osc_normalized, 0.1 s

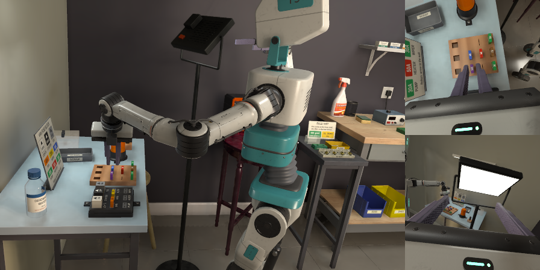R 294 -346 505, 59 81 -7, 81 -58 8, 128. L 520 383 91, 23 -35 -91, -84 -54 0, 20. Base. Camera -163 1311 597, 34 -89 -32, -92 -39 10

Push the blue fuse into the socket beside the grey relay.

[0.000, 0.000, 0.000, 0.000, 0.000, 0.000, -1.00, 0.063, -0.086, -0.032, 0.000, 0.000, 0.000, 0.69, 0.000, 0.000, 0.000]
